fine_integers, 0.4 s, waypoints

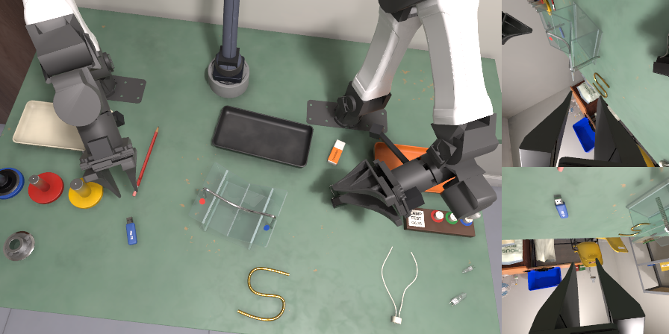R 348 -142 987, 68 36 -64, -46 89 0, 28. L 301 255 976, 43 -79 -43, 28 57 -77, 36. Camera 542 66 1619, -39 2 -92, -10 99 6
34836,-14245,98676,-5384,22096,2542,2823,30109,25490,97583,562,22822,-12466,3600

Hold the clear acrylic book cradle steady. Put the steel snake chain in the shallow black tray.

34171,-1227,99124,-10207,22959,2793,2823,31241,19070,97248,2436,24965,-15073,3600
